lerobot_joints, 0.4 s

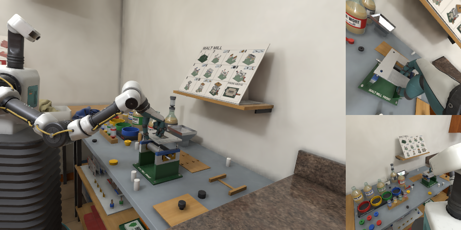R joints 66 15 65 -149 93 151, 673 -188 174, 3 0 -100, 87 48 3, 35, tips 14 22 124, 24 71 125, 7 72 125, -10 43 56, -22 42 51. Torso joints 279. Base. Camera 659 -1080 471, 10 97 -22, 99 -9 8
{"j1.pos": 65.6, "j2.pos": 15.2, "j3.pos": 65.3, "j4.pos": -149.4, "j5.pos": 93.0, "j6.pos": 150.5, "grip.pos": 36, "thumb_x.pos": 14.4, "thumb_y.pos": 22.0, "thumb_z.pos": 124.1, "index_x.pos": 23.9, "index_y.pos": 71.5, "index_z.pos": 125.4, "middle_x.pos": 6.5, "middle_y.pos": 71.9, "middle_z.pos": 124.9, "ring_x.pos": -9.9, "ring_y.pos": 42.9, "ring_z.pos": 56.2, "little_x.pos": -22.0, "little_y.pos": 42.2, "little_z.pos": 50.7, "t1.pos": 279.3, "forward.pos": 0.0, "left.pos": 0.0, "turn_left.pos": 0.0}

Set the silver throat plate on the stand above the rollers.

{"j1.pos": 64.9, "j2.pos": 15.3, "j3.pos": 65.5, "j4.pos": -149.1, "j5.pos": 92.4, "j6.pos": 150.5, "grip.pos": 21, "thumb_x.pos": 15.8, "thumb_y.pos": 41.1, "thumb_z.pos": 119.2, "index_x.pos": 22.6, "index_y.pos": 60.2, "index_z.pos": 122.5, "middle_x.pos": 6.0, "middle_y.pos": 61.8, "middle_z.pos": 121.2, "ring_x.pos": -10.0, "ring_y.pos": 43.2, "ring_z.pos": 56.1, "little_x.pos": -21.6, "little_y.pos": 42.2, "little_z.pos": 50.6, "t1.pos": 279.5, "forward.pos": 0.0, "left.pos": 0.0, "turn_left.pos": 0.0}
